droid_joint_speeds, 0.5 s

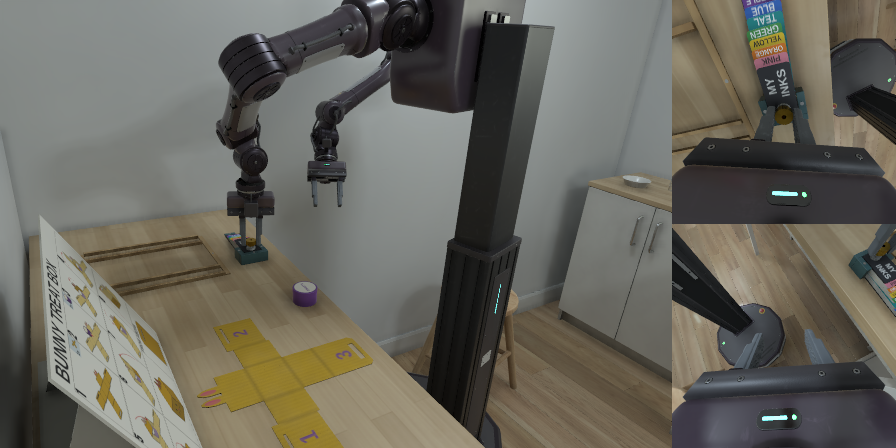R joints 72 7 -117 71 -45 31 -162, 337 85 905, -51 42 -75, 63 78 1, 59. L joints 21 73 -59 104 -56 -24 -108, 326 366 872, 1 0 -100, -58 -82 -1, 25. Torso joints 894. Base. Camera -582 1044 1379, 63 -68 -38, -72 -69 5

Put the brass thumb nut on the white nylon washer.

[0.00, 0.00, 0.00, 0.00, 0.00, 0.00, 0.00, 0.47, 0.14, 0.01, -0.16, 0.00, 0.01, 0.01, -1.77, 0.88, 0.000, 0.000, 0.000, 0.000]
